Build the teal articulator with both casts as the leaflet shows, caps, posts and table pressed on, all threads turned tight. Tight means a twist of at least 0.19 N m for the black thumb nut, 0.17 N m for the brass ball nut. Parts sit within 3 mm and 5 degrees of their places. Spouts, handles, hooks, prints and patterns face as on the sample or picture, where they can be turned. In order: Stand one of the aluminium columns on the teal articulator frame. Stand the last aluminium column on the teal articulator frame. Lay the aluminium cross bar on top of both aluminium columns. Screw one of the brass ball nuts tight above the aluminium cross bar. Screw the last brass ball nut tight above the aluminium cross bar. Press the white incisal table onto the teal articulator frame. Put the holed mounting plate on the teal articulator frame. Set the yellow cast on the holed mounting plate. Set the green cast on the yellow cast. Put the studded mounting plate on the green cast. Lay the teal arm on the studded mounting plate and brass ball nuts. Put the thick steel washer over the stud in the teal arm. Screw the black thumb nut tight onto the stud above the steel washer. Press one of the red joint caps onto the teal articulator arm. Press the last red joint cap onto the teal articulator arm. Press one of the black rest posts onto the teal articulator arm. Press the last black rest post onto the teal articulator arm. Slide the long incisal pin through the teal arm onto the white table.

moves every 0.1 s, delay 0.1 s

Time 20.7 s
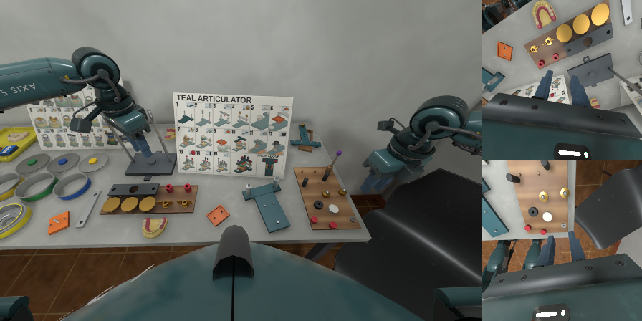C547 R587597314500600499598500520026e633537256 L432585338501600500417500556035e383529280 E498547

L456526487500484500500
L456526487500483501500
L456526487500483501500
L456527487500484500500
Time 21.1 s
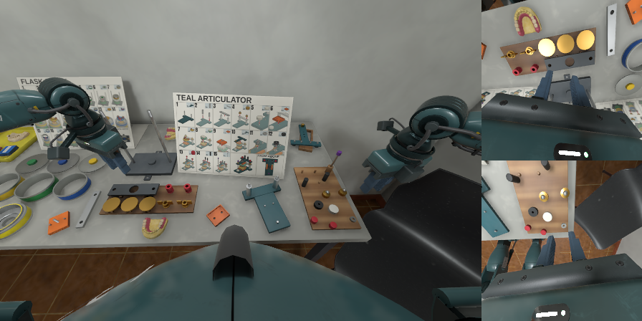C547 R587597314500600499598500520026e633537256 L413596332500600501406500534035e374534267 E498547

L456526487500484500500
L456526486500483500500
L456526487500483500500
L457527487500484500500e495503484
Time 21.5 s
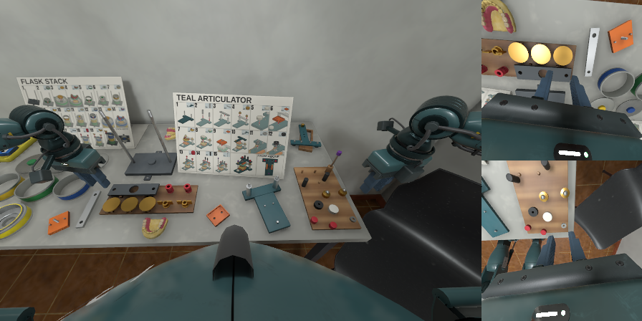C547 R587597314500600499598500520026e633537256 L394607327501600501401500510035e370538256 E498547

L463527489500486501500e497501489
L470527491500489501500
L483529495500494500500
L493528498
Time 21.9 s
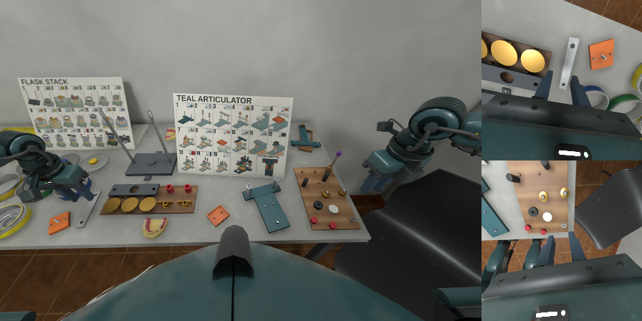C547 R587598314500600499598500520026e633537256 L379619323500600501400500490035e368540251 E498547

L500518501
L501506501
hold
hold
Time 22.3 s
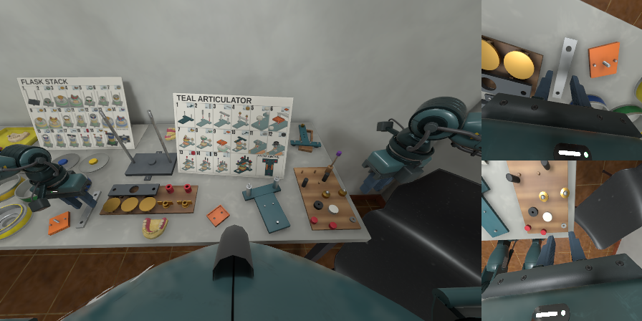C547 R587598314500600499598500520026e633537256 L377627322500600501401501488035e369541253 E498547

hold
L499505499500499500500
L499511499
L499512499
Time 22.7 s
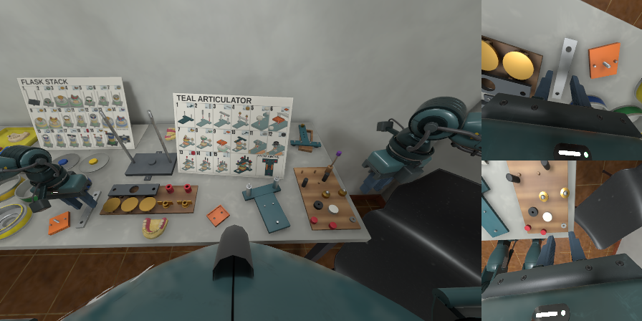C547 R587598314500600499598500520026e633537256 L377628322500600501401500487035e369541253 E498547

L500508500
L500505500
hold
L500500500
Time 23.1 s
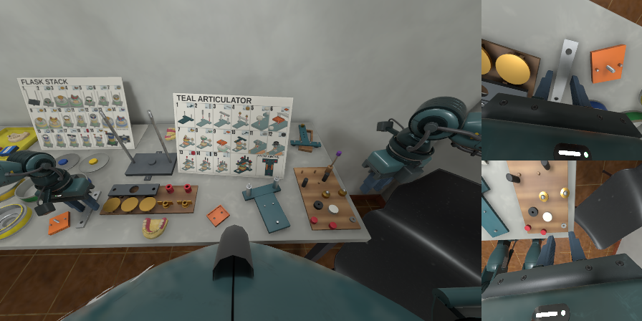C547 R587598314500600499598500520026e633537256 L377632322500600501401500487035e369542254 E498547

L500499500500500501465
hold
hold
hold
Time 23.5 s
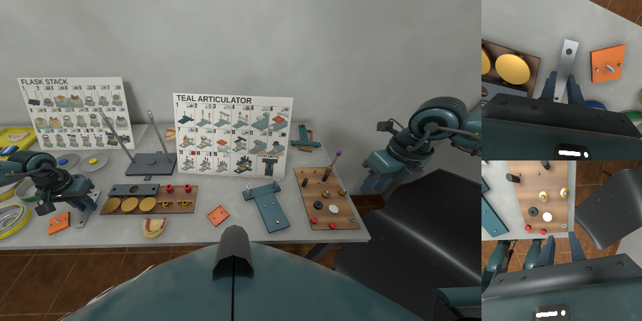C547 R587598314500600499598500520026e633537256 L377631322500600501401500487021e369542254 E498547

L500497500
L501479500
L504460501
L518463502500505499500
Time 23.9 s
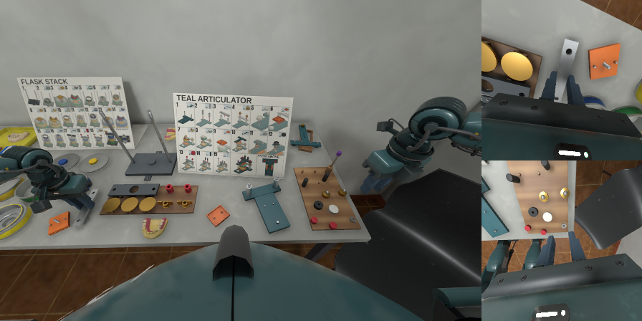C547 R587598314500600499598500520026e633537256 L377626322499600501401500487020e369542253 E498547

L535477504499510499500
L547490505499513500500
L553495506500514500500e505497521
L556497506500516500500
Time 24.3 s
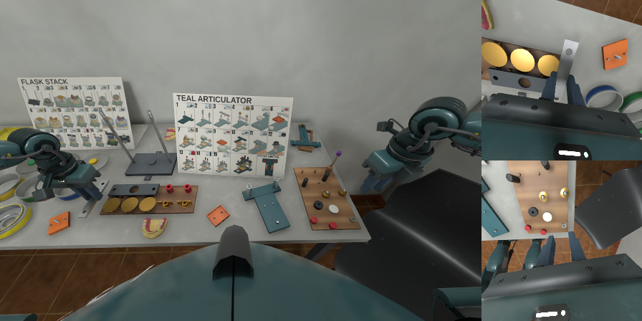C547 R587598314500600499598500520026e633537256 L392617323500600500400500502020e369540253 E498547

L556496506500516500500
L555497506500515499500
L555497506500515499500
L554497506500515499500
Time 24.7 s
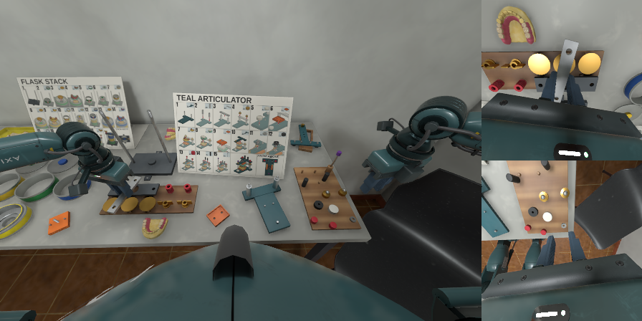C547 R587597314500600499598500520026e633537256 L415615326500600500403500524020e373539265 E498547

L555496506500516500500e521499536
L554497506500515500500e524496537
L555497506500515500500
L555497506500515499500
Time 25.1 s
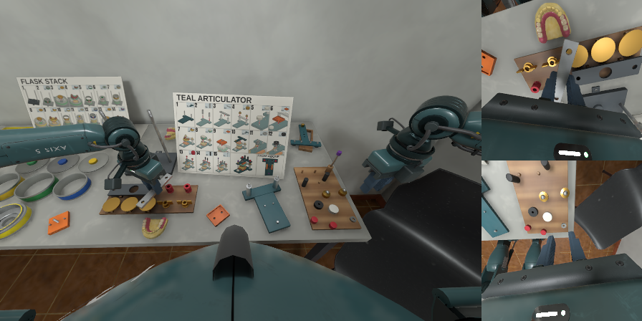C547 R587597314500600499598500520026e633536256 L439614328500600500411500545020e381538279 E498547

L554496507500515499500
L555496507500515500500
L555497507500515500500
L555497506500516500500
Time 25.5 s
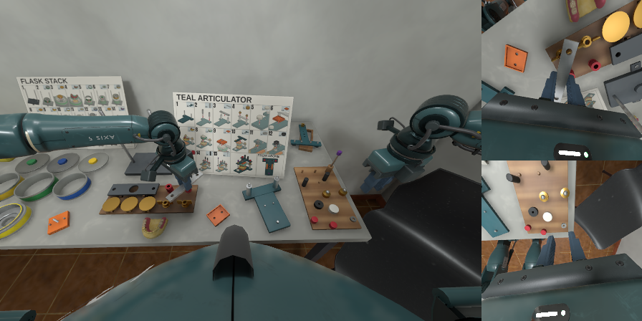C547 R587597314500600499598500520026e633537256 L462612331500600500423500563020e396539294 E498547

L554497506500515499500
L555496506500515499500e547498523
L555496507500515500500
L555496507501515500500
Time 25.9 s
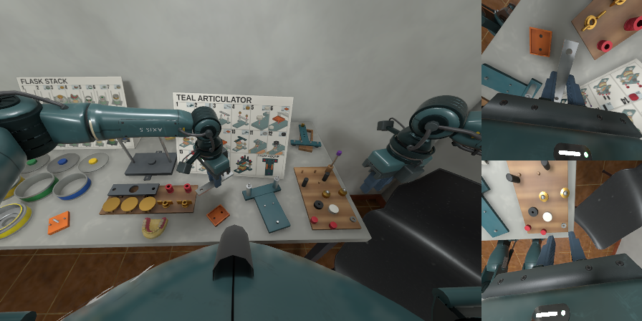C547 R587597314500600499598500520026e633537256 L485611333500600499439501579020e414540305 E498547

L555497507501516499500
L554497507500516499500
L553498506500515500500
L546501505500512500500
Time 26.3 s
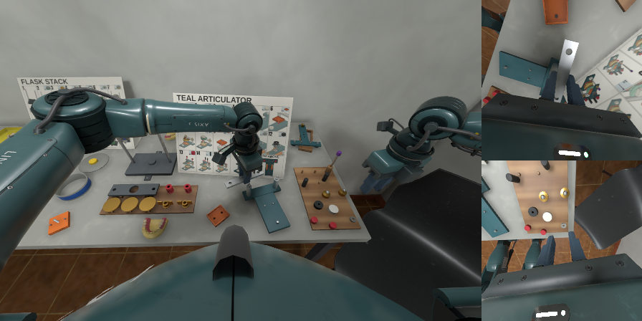C547 R587598314500600499598500520026e633537256 L508610336500600499458501591020e436541310 E498547

L535504504501509499500
L518504503501505499500
L506502501
hold
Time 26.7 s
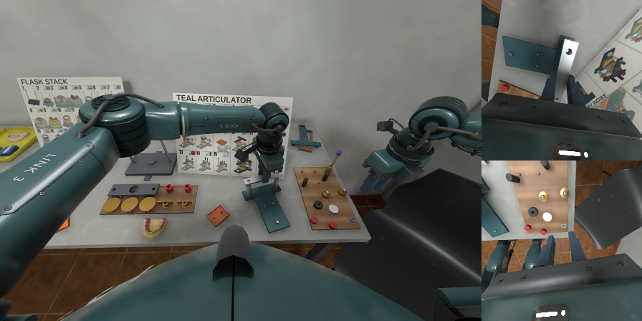C547 R587598314500600499598500520026e633537256 L521611337500600500469500595020e451543310 E498547

hold
L500501499
L501503497500500499500
L501505497
L500506499
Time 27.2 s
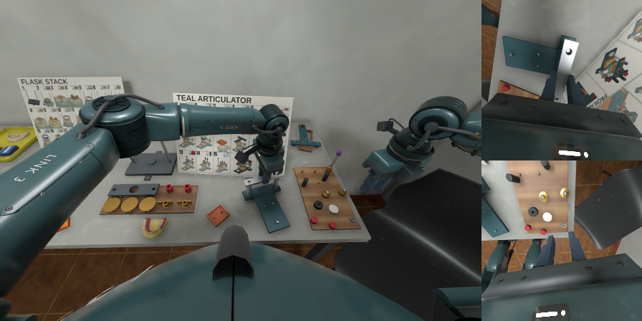C547 R587598314500600499598500520026e633537256 L521612336501600500469500595020e451543310 E498547

L499506501
L500506501
L500503500
hold
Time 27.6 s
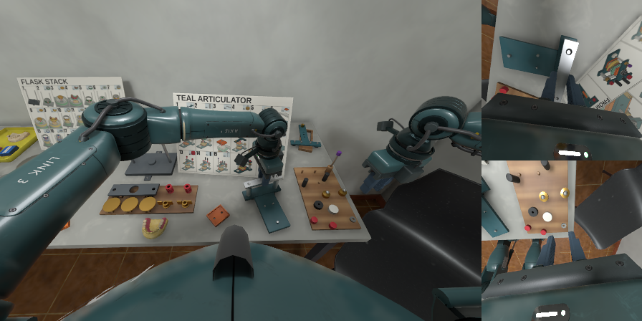C547 R587598314500600499598500520026e633537256 L521615336501600500469501595020e451545310 E498547

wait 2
L500501500
L500502500
L500504500
L500506500
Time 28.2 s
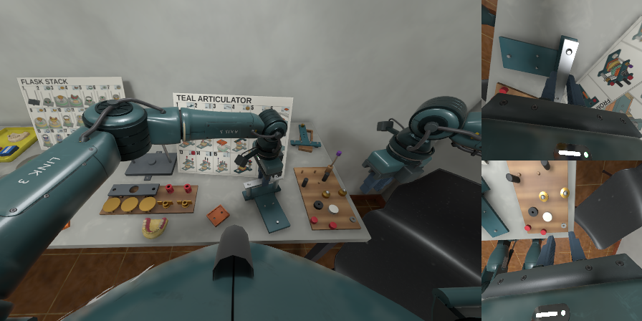C547 R587598314500600499598500520026e633537256 L521615336501600500469501595020e451545310 E498547

hold
hold
hold
L500502500500500500510
hold
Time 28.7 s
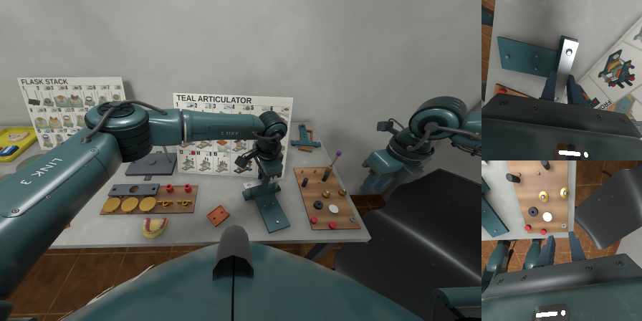C547 R587598314500600499598500520026e633537256 L521616336501600500469500595020e451545310 E498547

hold
hold
R498500502500499500510 L500493499
R494502507500498500500 L500480500
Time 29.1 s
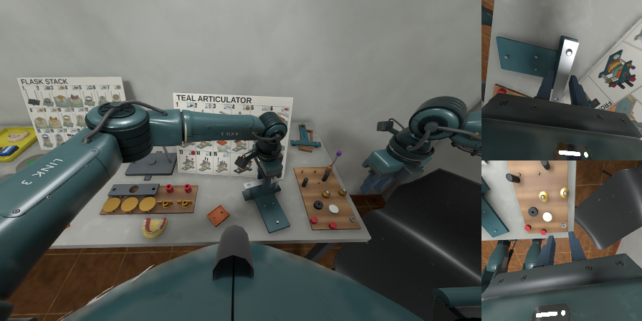C547 R587598314500600499598500520026e633537256 L521617336501600500469500595030e451546310 E498547

R489511514500496500500 L500477501500512500470
R484526521500494500500 L500487501500534500500
R481537525500492500500 L500497500500551500500
R480539526500492500500e484505536 L500500500500556500500
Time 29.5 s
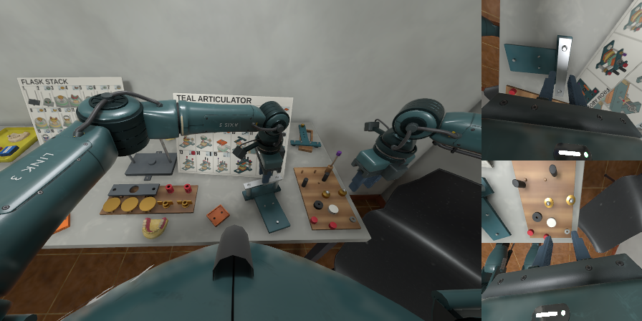C547 R583603320500600499597500525036e631537264 L521610336501600500490500600020e450542311 E498547

R482537523501493500500 L500500500500557500500
R486533518501494500500 L500500499500557500500
R491525511500496500500 L501502494502547497500
R497511505 L503505484505527492500
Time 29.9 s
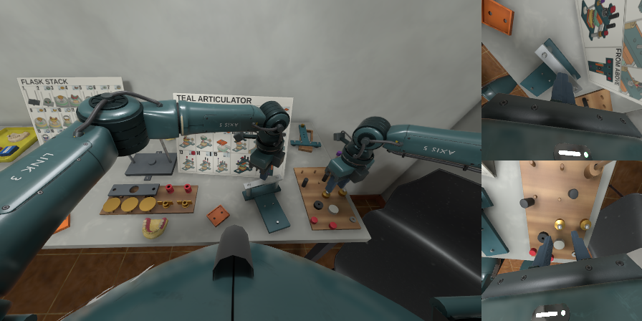C547 R576619329500600499594500535036e624541277 L521610336501600500566499575000e450542310 E498547

L503506476507513488500
L504506472507508486500
L504506472507508486500
L504507472507508486500
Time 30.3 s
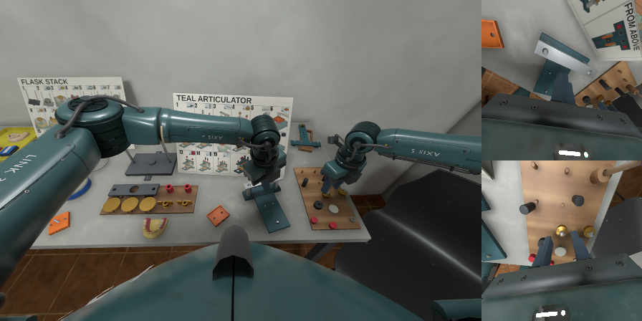C547 R575621330500600499593500537036e623542279 L522612328516598508583482553000e440544311 E498547

L504506472506508487500
R500500500 L504505472506508487500
L504505472507508486500
L504506472507508486500
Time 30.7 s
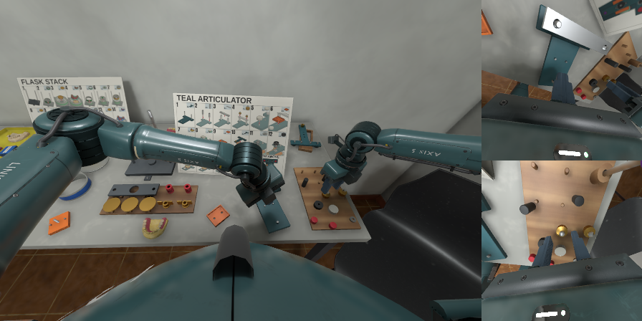C547 R575621330500600499593500537036e623542279 L524614316536592514583461540000e430548309 E498547

L504506475506507487500
L503509478505506490500
L502508486503504493500e492513494
L501504494
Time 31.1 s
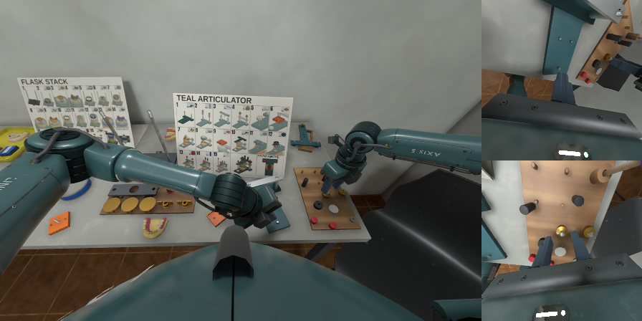C547 R575621330500600499593500537036e623542279 L525617305554582518578443527000e422556305 E498547

hold
L500500500
hold
R500503500
R500509501
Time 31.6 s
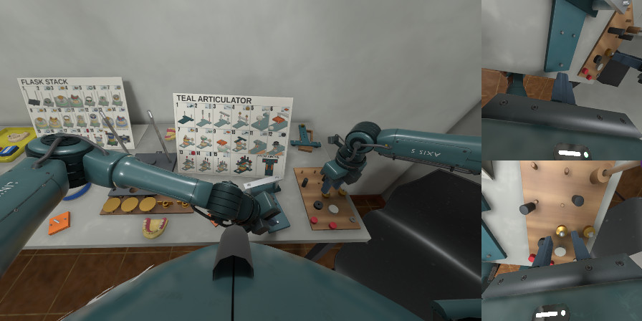C547 R575621330500600499593500536036e623542279 L526618304556581518577441525000e421558305 E498547

R500515501
R500518500
R501516500
R500512500
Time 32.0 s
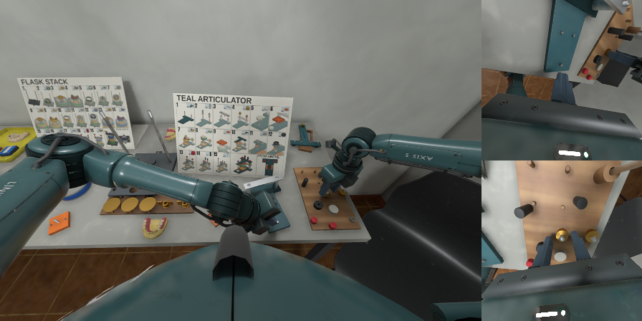C547 R575627331500600499593500537036e622544280 L526618304556581518577441525000e421558305 E498547

R500508500
hold
hold
R500500500501500500463
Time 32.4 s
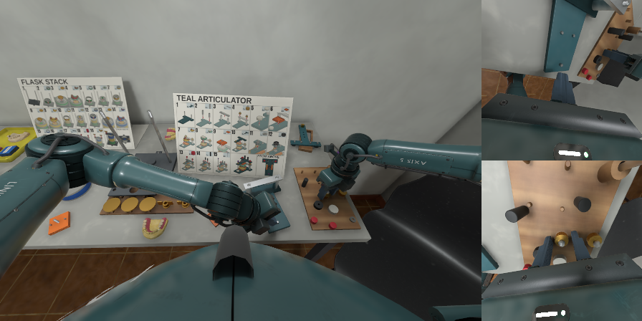C547 R575630331500600499593500536036e621545281 L526618304556581518577441525000e421558305 E498547

hold
hold
hold
R500496500 L500501500
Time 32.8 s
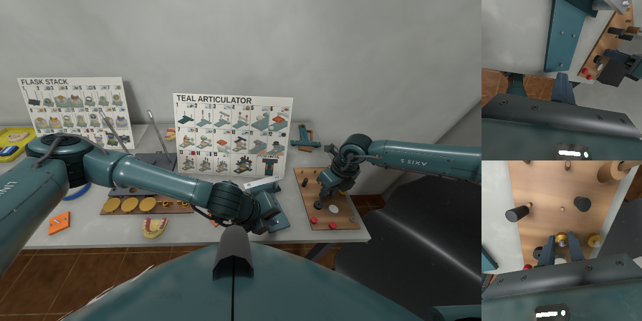C547 R575630331500600500593500536023e622545281 L526618304556581518577441525000e421558305 E498547

R499479500 L500507500
R495463500500498500500 L500513501501500500500
R480465500500494500500 L500516501
R463478500499489500500 L500515500
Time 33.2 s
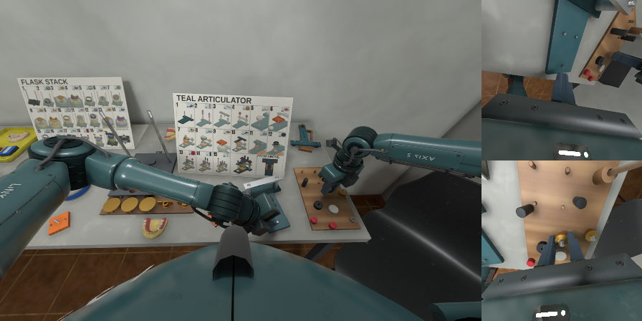C547 R574623331500600500593500537023e623543279 L525621304556581518577441525000e422559304 E498547

R452488501499486500500 L500512501
R448491501500485500500e475495530 L500510500
R447491500500485500500 L501507500
R447491500500485501500 L501506500
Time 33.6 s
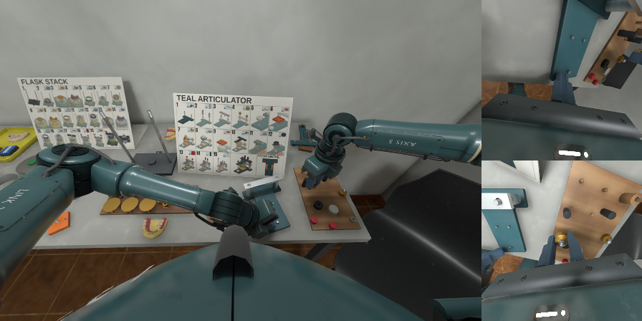C547 R556615331500600499584500554023e615541289 L526626304556581518577441525000e422563303 E498547

R448492500500485501500
R448492501500485501500
R448492501500485500500
R448492501500485500500
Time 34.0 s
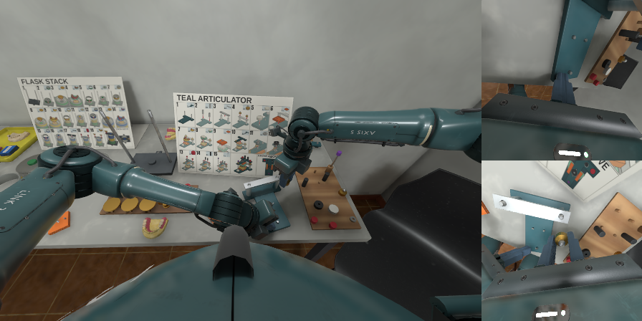C547 R534612331500600499571501571023e601540301 L526627304557580519576440525000e422563303 E498547

R448492500500485500500
R452494500500486500500
R467502501500490501500
R484510501500495501500
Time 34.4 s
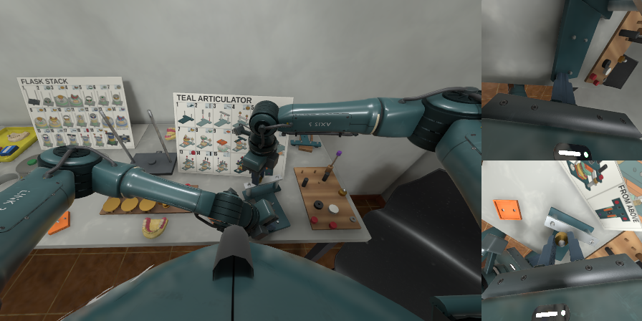C547 R513608331501600499554500584023e583540310 L526627304557580519576440525000e422563303 E498547

R496510501
hold
hold
R501500500
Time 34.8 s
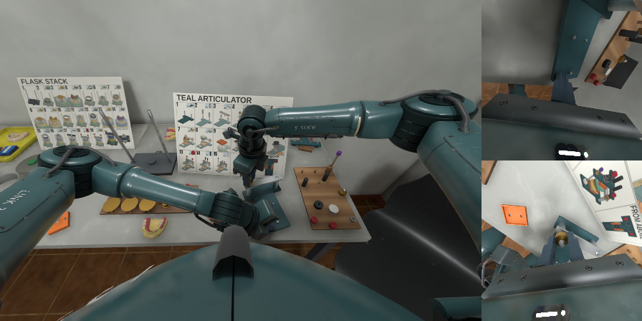C547 R509611332500600499550501587023e579542311 L526627304557580519576440525000e422563303 E498547

hold
hold
hold
R501500500
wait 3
R500502500
R500505500
R500506500
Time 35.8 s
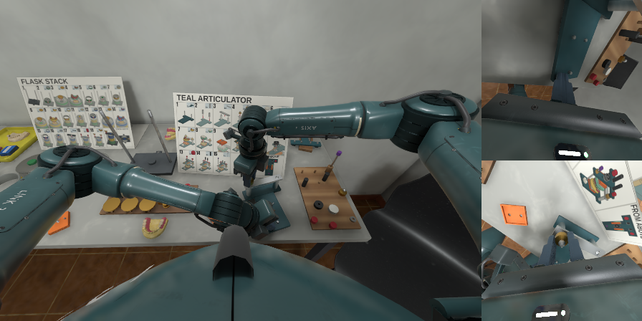C547 R509612331500600499550501587023e579542311 L526627304557580519576440525000e422563303 E498547

R500504500
R500504500
R501504500
hold
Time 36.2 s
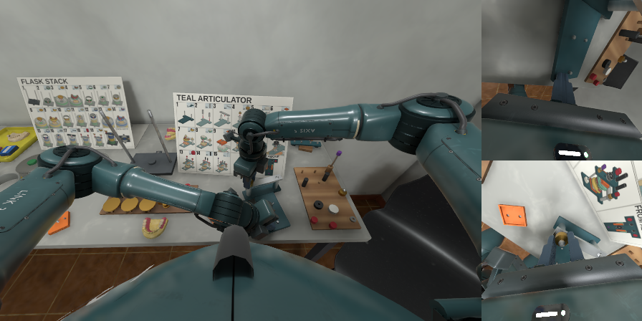C547 R509614331500600499550501587023e579543311 L526627304557580519576440525000e422563303 E498547

R501501500
R501501500500500500500
hold
R501501500500504500500
R501501500500523500500e500498500
R501501500500544500500
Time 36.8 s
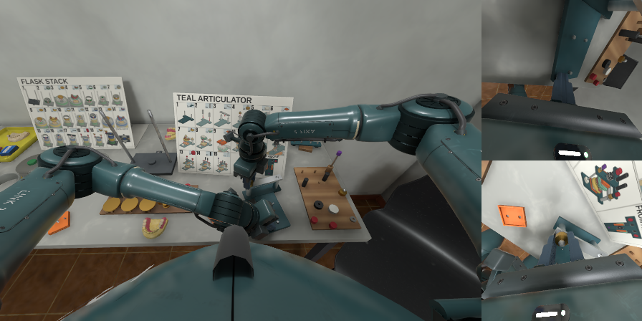C547 R509614331500600499552501586023e579543311 L526627304557580519576440525000e422563303 E498547

R501501500500556500500
R501501500500559500500
R501501500500559500500
R501501500500558500500
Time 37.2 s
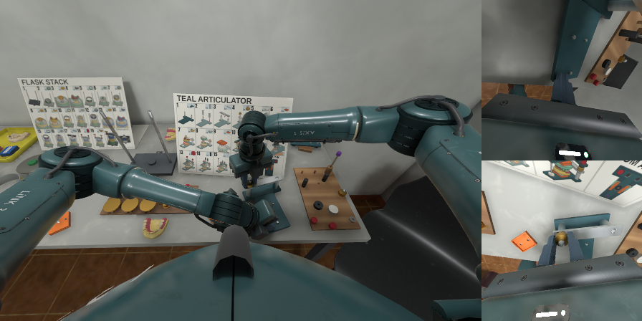C547 R509615331500600500595500530023e579544311 L526627304557580519576440525000e422564303 E498547

R501501500499558500500
R501501500499558500500e500502500
R501501500500558500500
R500501500500558500500
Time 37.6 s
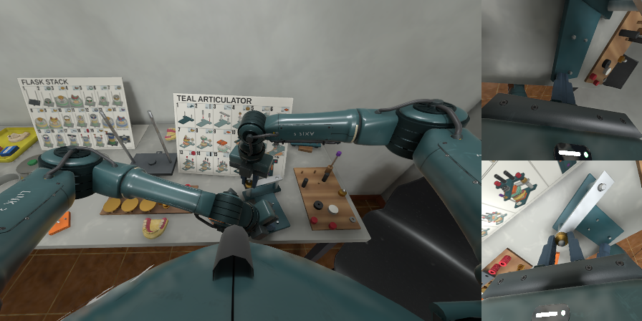C547 R509614331500600500586500450023e579545311 L526627304557580519576440525000e422564303 E498547

R500501500500558501500
R500501500500558501500
R500501500500558500500
R500500500500558500500e499502500
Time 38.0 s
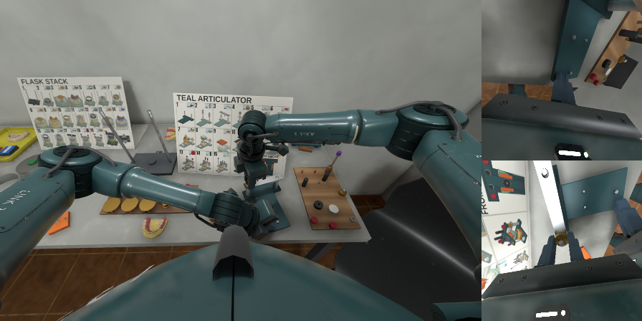C547 R509614331500600500521500402023e580546311 L526627304557580519576440525000e422563303 E498547

R500500500500558501500
R500500500500559501500
R500500501500558500500
R500500501500558500500
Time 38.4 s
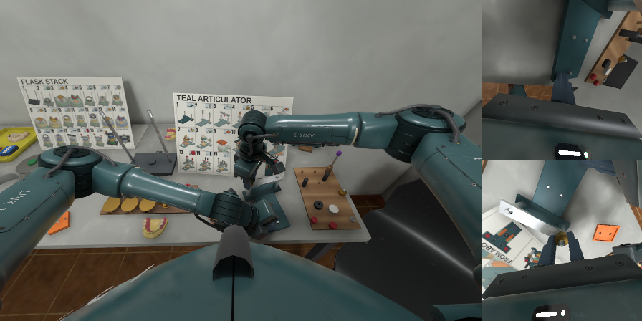C547 R509614331500600500441500419023e580548310 L526627304557580519576440525000e422564303 E498547

R500500501500558501500
R500500501500558501500e502502499
R501500501500559501500
R501500501500558501500
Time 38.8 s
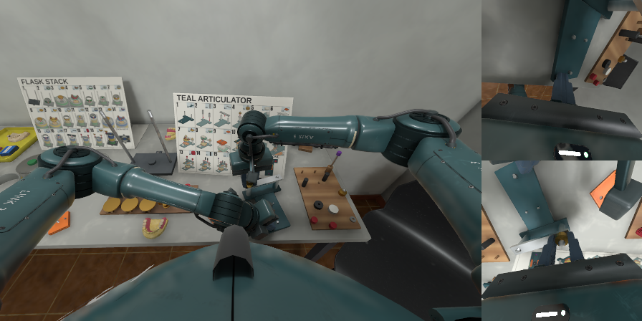C547 R509614331501600500401501490023e580550310 L526627304557580519576440525000e422564303 E498547

R501500501500558501500
R501500501500558501500
R501500501500558501500
R501500501500558501500
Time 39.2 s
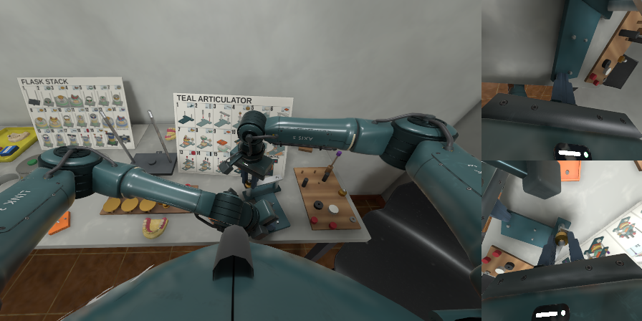C547 R509615331501600499426501567023e580552309 L526627304557580519576440525000e422564303 E498547

R501500500500558500500e501504499
R501500500500554500500
R501500500500535500500
R501500500500514500500
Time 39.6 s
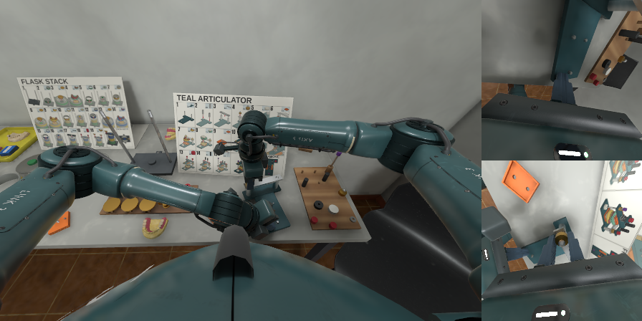C547 R509614331500600499498501600023e580554309 L526627304557580519576440525000e422563303 E498547

hold
hold
R501500500500500500510
hold
hold
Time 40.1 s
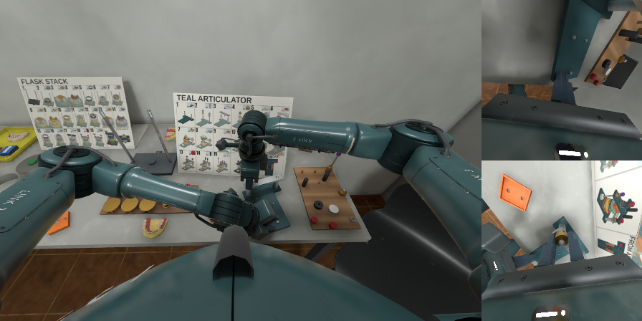C547 R509614331500600499511501599023e580555309 L526627304557580519576440525000e422563303 E498547

hold
hold
hold
R500500500500495500500
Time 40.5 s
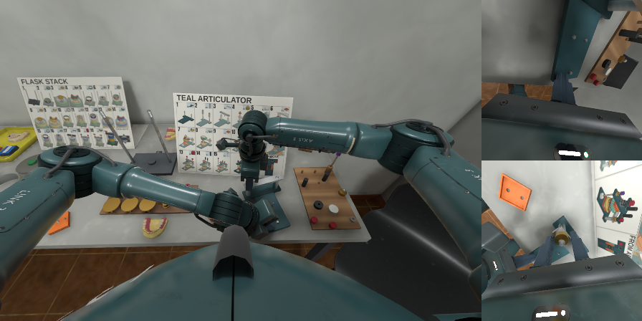C547 R509614331500600499511501599033e580555309 L526627304557580519577441525000e422563303 E498547

R500500500500476500500
R500500500500456500500
R500500501500444500500
R500500501500442500500
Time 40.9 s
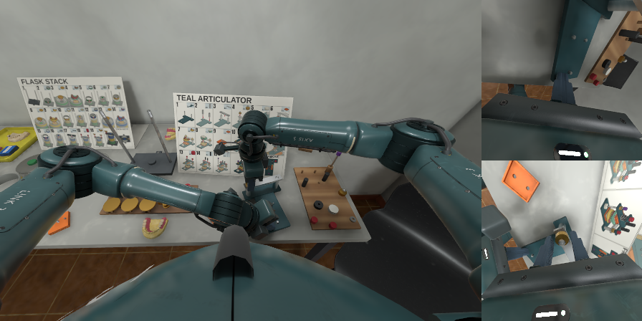C547 R509614331500600499479501598033e580554309 L526627304557580519576440525000e422563303 E498547

R500501500500442500500
R500501500500442500500
R500500500500442500500
R500500501500441500500
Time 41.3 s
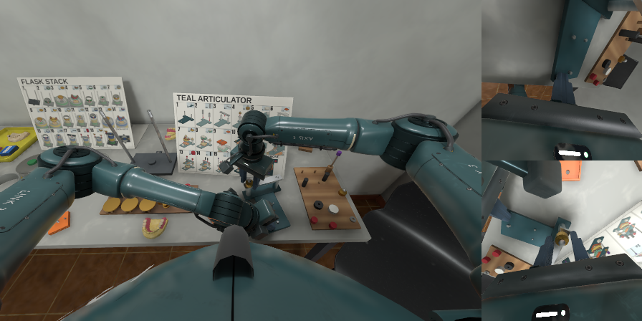C547 R509614331500600499413501550033e580552310 L526627304557580519576440525000e422563303 E498547

R500500500500441500500e501492501
R501500500500442500500
R501500500500442501500
R500501501500443501500
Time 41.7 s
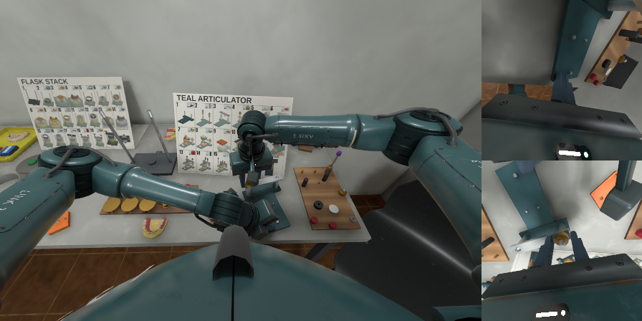C547 R509614331501600500405500468033e580549310 L526627304557580519576440525000e422563303 E498547

R500500501500442500500
R500500500501441500500
R500500500501442500500
R501500501500442500500
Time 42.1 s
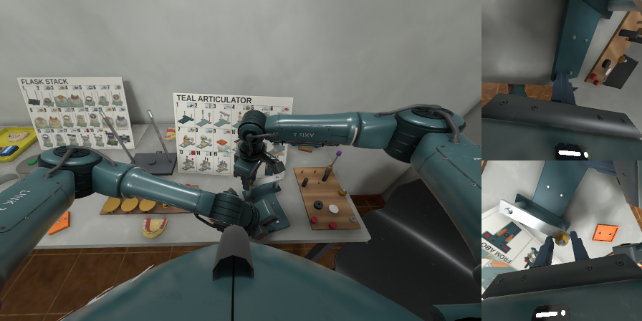C547 R509614331500600500460500408033e580548310 L526627304557580519576440525000e422564303 E498547

R500500501500442500500
R500501500500441500500
R500501500500442500500
R500500500500443500500
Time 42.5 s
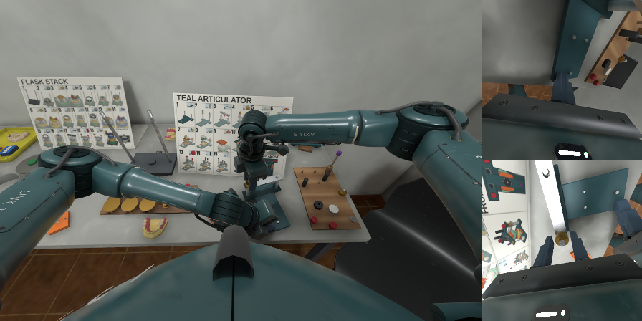C547 R509614331500600500542500409033e580546310 L526627304557580519576440525000e422563303 E498547

R500500501500442500500e499493501
R500500500500442500500
R501500500500442500500
R501500500500441500500
